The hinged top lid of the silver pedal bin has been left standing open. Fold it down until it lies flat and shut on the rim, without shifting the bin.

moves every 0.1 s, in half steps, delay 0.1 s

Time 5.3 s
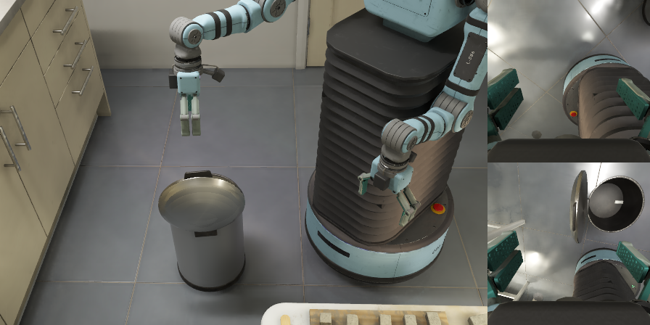C544 R460710504497598481492518598120e509655552 L579750465500600500432500573120e621708504

R500542500e500544500 L500542500e500542500
R500540500e500544500 L500540500e500542500
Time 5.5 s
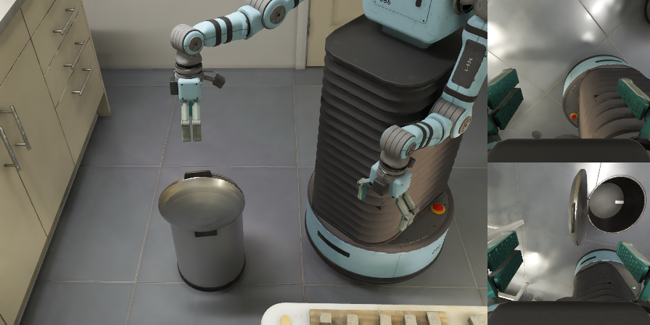C544 R460715504497598481492518598120e509659552 L578755465500600500432500573120e621712504

R500540500e500542500 L500540500e500542500
R500542500e500542500 L500542500e500542500
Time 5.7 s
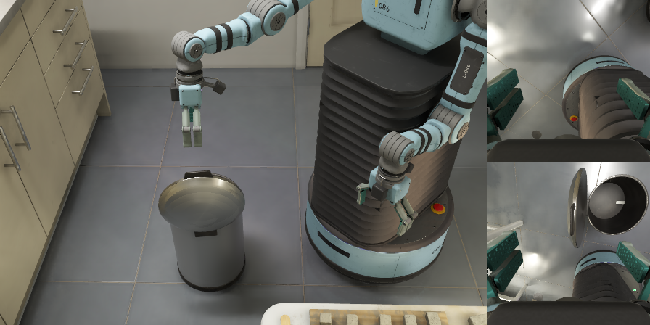C544 R460719504497598481492518598120e509664552 L578759465500600500432500573120e621717504

R500544500e500544500 L500544500e500544500
R500542500e500544500 L500542500e500544500
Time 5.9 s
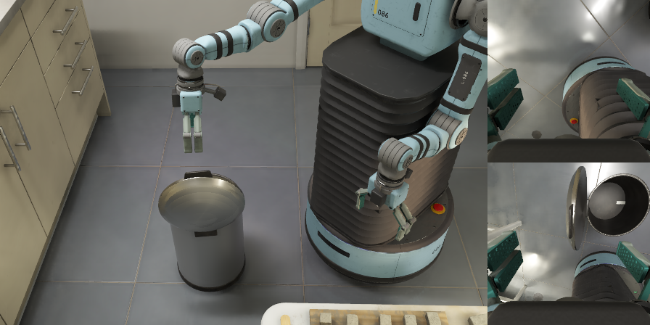C544 R460724504497598481492518598120e509668552 L578763465500600500432500573120e621721504

R500544500e500546500 L500544500e500544500
R500542500e500542500 L500542500e500542500
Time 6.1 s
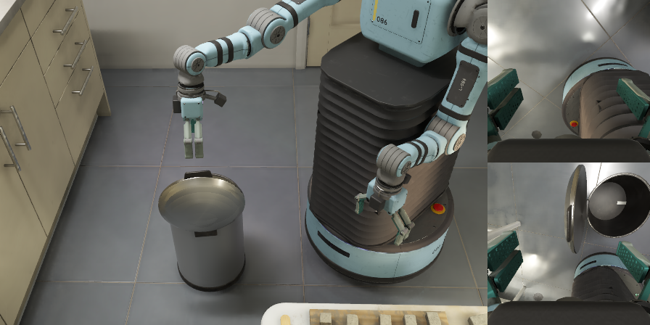C544 R460729504497598481492518598120e509673552 L578768465500600500432500573120e621726504

R500544500e500542500 L500544500e500542500
R500542500e500544500 L500542500e500542500
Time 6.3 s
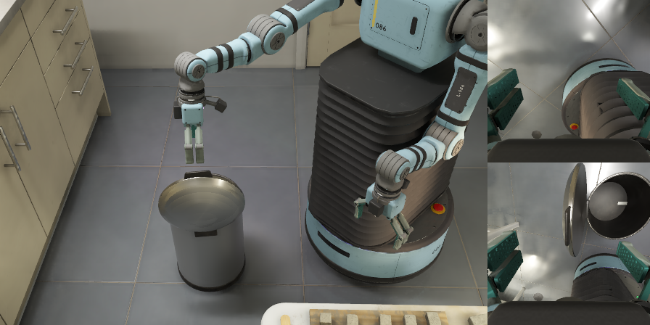C544 R460734504497598481492518598120e509678552 L578773465500600500432500573120e621731504

R500540500e500544500 L500540500e500542500
R500542500e500542500 L500542500e500542500
